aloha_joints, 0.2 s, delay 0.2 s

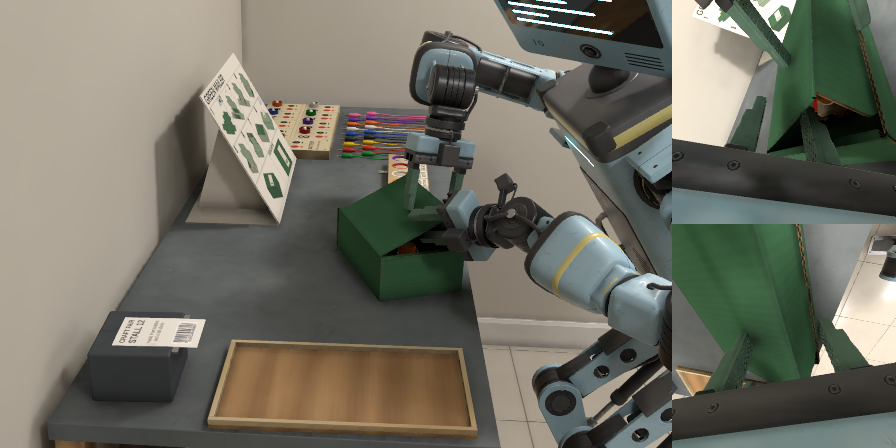R joints 139 9 -89 99 -82 81 -15, 456 71 127, 14 18 -97, -95 -25 -18, 70. L joints 84 72 -57 141 42 -30 -26, 479 149 120, 65 -70 -30, -50 -9 -86, 38. Torso joints 310. Base. Camera 673 1438 665, -4 -92 -39, -100 3 2
[1.464, 1.254, -0.986, 2.465, 0.737, -0.516, -0.450, 0.35, 2.429, 0.153, -1.547, 1.726, -1.433, 1.414, -0.255, 0.63, 0.310, 0.000, 0.000, 0.000]

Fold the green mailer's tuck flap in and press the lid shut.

[1.614, 1.400, -0.959, 2.423, 1.488, -0.636, -0.546, 0.34, 2.417, 0.154, -1.558, 1.738, -1.439, 1.408, -0.245, 0.63, 0.310, 0.000, 0.000, 0.000]
